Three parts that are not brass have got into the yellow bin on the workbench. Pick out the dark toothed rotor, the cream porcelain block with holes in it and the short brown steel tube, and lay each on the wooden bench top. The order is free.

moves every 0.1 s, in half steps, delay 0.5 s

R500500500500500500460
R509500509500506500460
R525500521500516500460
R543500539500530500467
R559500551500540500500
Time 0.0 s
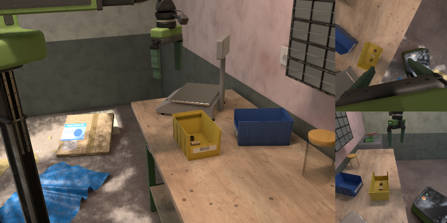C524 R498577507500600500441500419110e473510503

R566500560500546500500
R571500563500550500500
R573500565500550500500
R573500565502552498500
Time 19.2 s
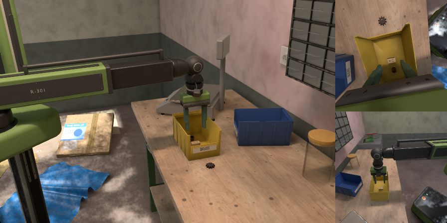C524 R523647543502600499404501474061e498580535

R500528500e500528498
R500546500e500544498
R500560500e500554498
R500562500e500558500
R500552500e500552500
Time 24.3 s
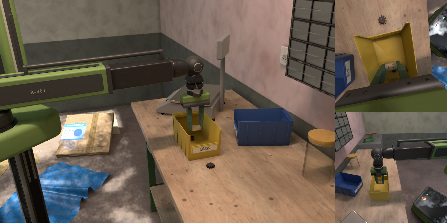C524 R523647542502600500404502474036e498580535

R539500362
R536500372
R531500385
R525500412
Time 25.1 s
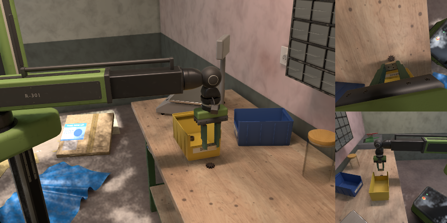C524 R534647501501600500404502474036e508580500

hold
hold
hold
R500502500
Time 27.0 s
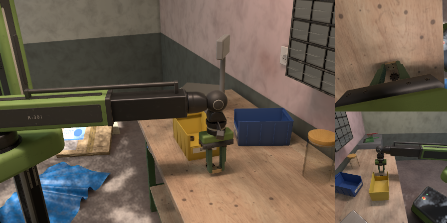C524 R537665491502600500404501474036e511598490

hold
hold
hold
hold
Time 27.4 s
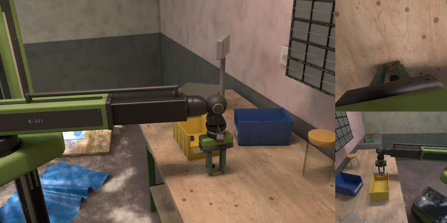C524 R537667491502600500404502474036e511600490

R500498500
R500488500e500490498
R500472500e500474498
R500454500e500458498
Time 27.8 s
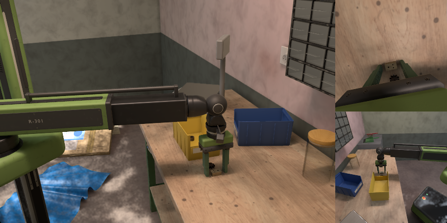C524 R537668491502600500404502474060e511600490

R500438500e500446498
R500428500e500442498
R500428500e500440500
R500426500e500440500
R500432500e500440500
R500446500e502446500
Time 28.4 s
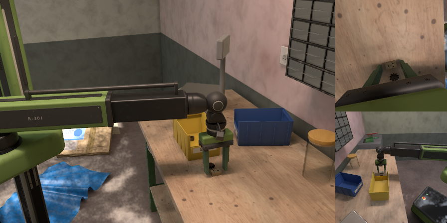C524 R537664491502600500404502474060e511597490

hold
hold
hold
hold
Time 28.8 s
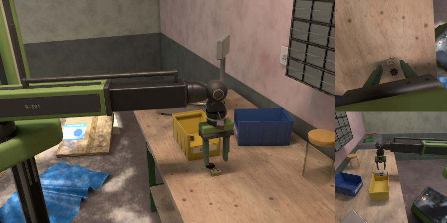C524 R537653491502600500404502474060e511585490

R494500529500500500487
R484500561
R472500598
R465500619
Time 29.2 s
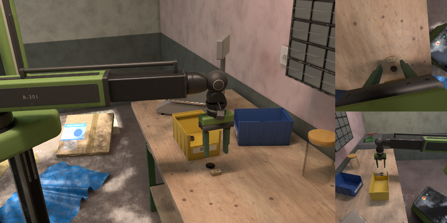C524 R537647491502600500404502474060e511580490

R463500634
R462500640
R460500642
R460500642
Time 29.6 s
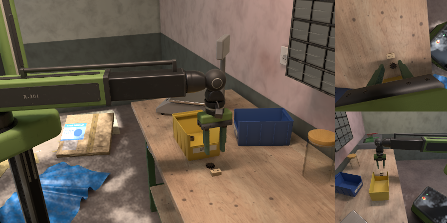C524 R536647497502600500404502474047e510580493

R460500642
R462500640
R462500630
R467500615
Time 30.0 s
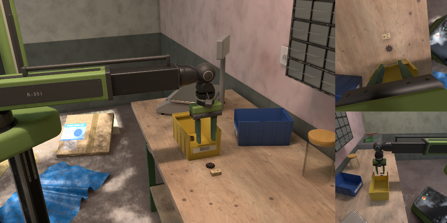C524 R530647518502600499404502474047e505580511

R475500588
R484500563
R490500536
hold
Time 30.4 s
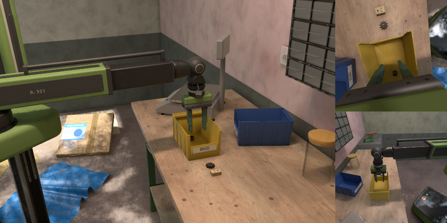C524 R523647544502600499404502474047e499580536

hold
hold
hold
hold
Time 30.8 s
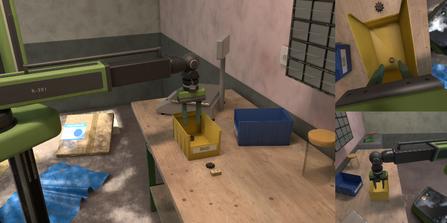C524 R520647556502600499403502474047e496580545

hold
R500510500e500510498
R500526500e500528500
R500546500e500542500
R500558500e500554500
R500562500e500558500
R500554500e500554500
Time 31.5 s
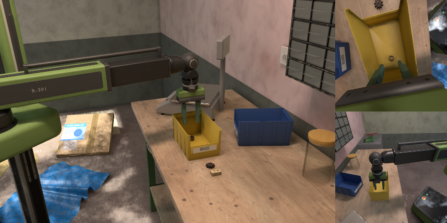C524 R520647557502600500404502474047e496580547

R500536500e500536500
hold
hold
hold
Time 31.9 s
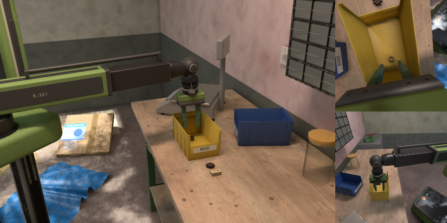C524 R519653557502600500404502474047e496586547

hold
R500506500e500508500
R500520500e500522500
R500536500e500536498
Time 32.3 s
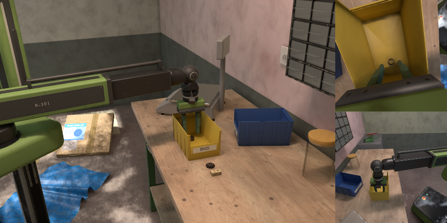C524 R519660557502600500404502474047e496593547

R500542500e500542498
R500532500e500532498
hold
hold
hold
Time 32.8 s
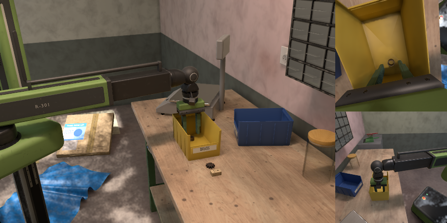C524 R519663557502600500404502474047e496596547

R500500500500500500460
R500500500500500500460
R500500500500500500460
hold
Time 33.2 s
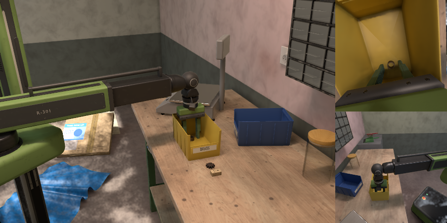C524 R519667557502600500404502474047e496600547

hold
hold
R500498500
R502490500e500490498
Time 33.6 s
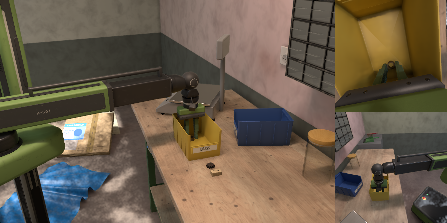C524 R519667557502600500404502474023e496600547

R502474500e500474498
R500454498e500458498
R500436498e498446498
R500428500e498442498
R500426500e500440500
R500428500e500440500
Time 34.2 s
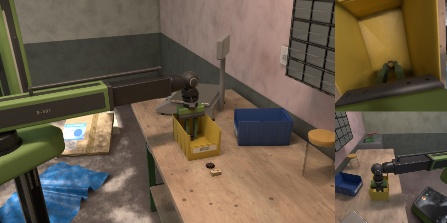C524 R520666557502600500404502474022e496599547

R500434500e500440500
R500450500e500452500
hold
hold
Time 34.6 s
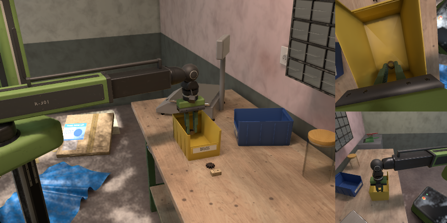C524 R520657557502600500404502474022e496591547

hold
hold
R507500473
R515500446
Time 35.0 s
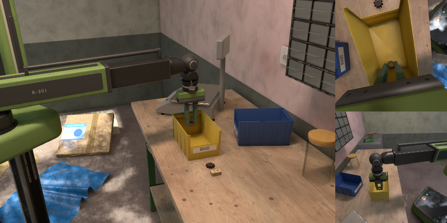C524 R520648557502600500404502474022e496582547

R525500412
R531500393
R533500381
R534500375
R536500372
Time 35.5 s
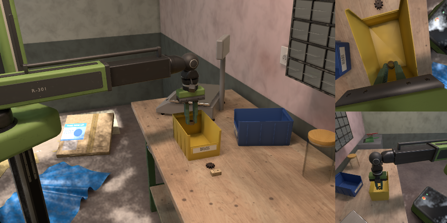C524 R520647556502600500404502474022e496580546

R536500374
R536500374
R534500375
R534500373
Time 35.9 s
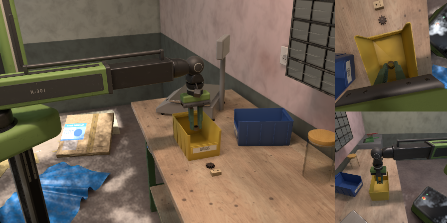C524 R524647541502600500404502474022e499580532

R534500373
R536500372
R534500375
R531500385
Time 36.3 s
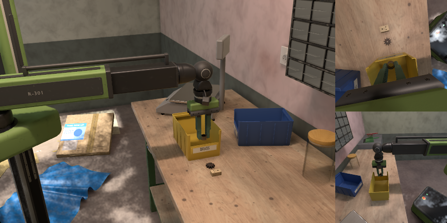C524 R530647520501600500404502474022e504580514

R529500397
R522500421
R515500444
R508500469
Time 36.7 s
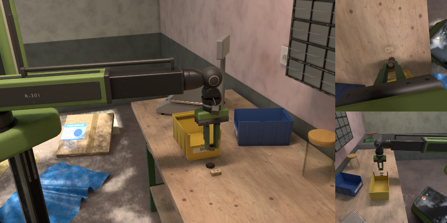C524 R535647499501600500404502474022e509580496

hold
hold
hold
hold
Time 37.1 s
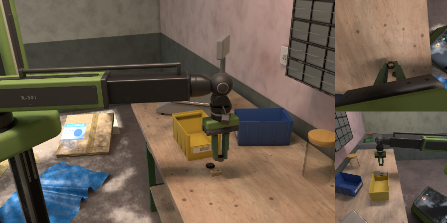C524 R540647482501600500404501474022e514580481

hold
R500502500
R500510500e500510500
R500524500e500526500
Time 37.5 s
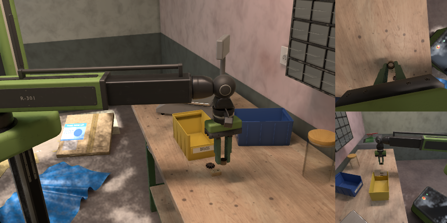C524 R541647478502600500404502474022e515580478

R500544500e500540500
R500560500e500552500
R500570500e500558500
R500570500e500560500
R500572500e500560500
R500568500e500560500
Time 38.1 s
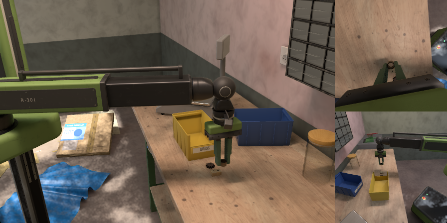C524 R541649478502600500404502474022e515582478

R500556500e500556500
hold
R500518500
hold
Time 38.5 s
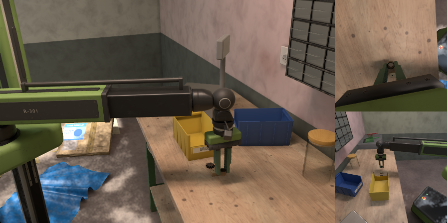C524 R541659478502600500404501474022e515591478

hold
hold
R500500500500500500524
hold
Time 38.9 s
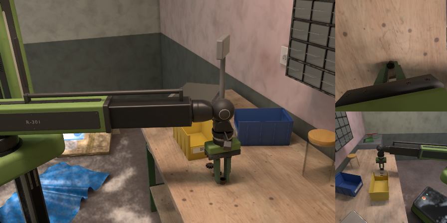C524 R541667478502600500404502474022e515600478

hold
hold
hold
hold
hold
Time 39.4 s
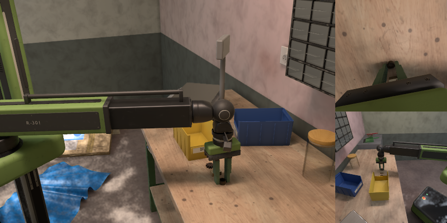C524 R541667478502600500404502474033e515600478

hold
R500496500
R500484500e500484500
R500468500e500468500
R500450500e500454500
R500434500e500446500
R500428500e500442500
R500428500e500440500
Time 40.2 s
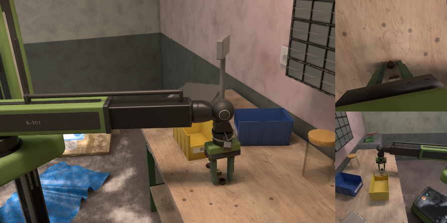C524 R541667478502600500404502474046e515600478

R500426500e500440500
R500428500e500440500
R500430500e500440500
R500436500e500440500
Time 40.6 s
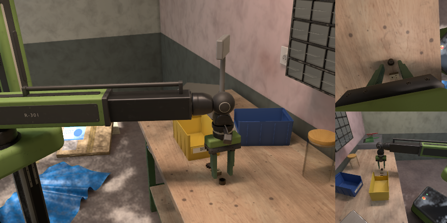C524 R541660478502600500404502474046e515594478

R500452500e502452500
hold
hold
hold
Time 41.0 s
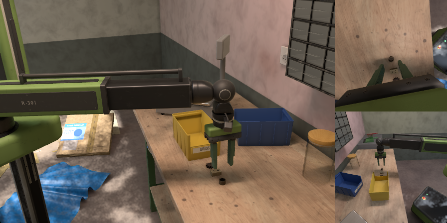C524 R541650478502600500404502474046e515584478

hold
hold
hold
hold
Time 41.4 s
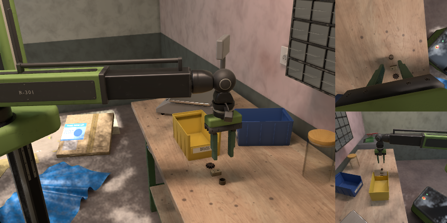C524 R541643478502600500404502474046e515576478

hold
hold
hold
hold
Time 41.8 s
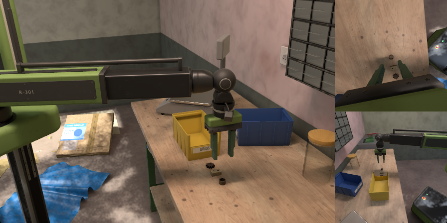C524 R541643478502600500404502474046e515576478

hold
hold
hold
hold
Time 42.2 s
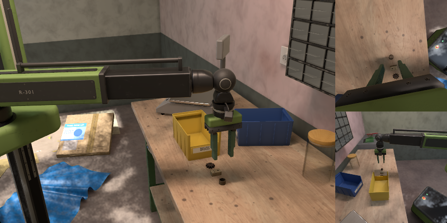C524 R541643478502600500404502474046e515576478

done
